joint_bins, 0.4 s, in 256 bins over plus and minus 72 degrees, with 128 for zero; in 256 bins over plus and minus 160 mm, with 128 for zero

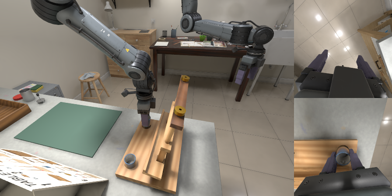R joints 47 32 -105 81 -45 -29 78, 335 -190 62, 0 0 -100, -80 59 0, 40. L joints 5 1 7 85 29 -90 -36, 443 337 169, 0 0 -100, 0 -100 0, 94. Torso joints 659. Base. Camera 776 -413 513, -73 39 -56, 49 87 -4

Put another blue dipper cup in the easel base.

126 126 128 124 130 129 126 90 128 128 128 128 128 128 128 255 128 128 128 128
